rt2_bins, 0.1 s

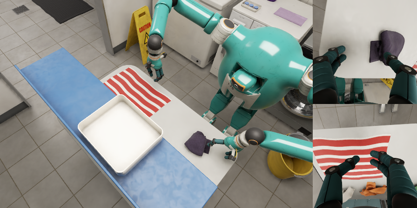R 393 -395 973, 0 0 -100, 1 100 0, 24, tips 0 -21 145, 12 20 147, -12 20 147. L 445 111 869, 16 -30 -94, 32 -88 34, 91, tips 0 55 146, 12 -54 147, -12 -54 147. Base. Camera 929 112 1809, -41 -37 -83, -69 72 2

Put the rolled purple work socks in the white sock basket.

0 128 128 128 128 128 128 206 128 128 128 128 128 128 128 128 128 128 127 133 132 126 127 37 128 128 128 128 128 128 128 128 128 128 128 128
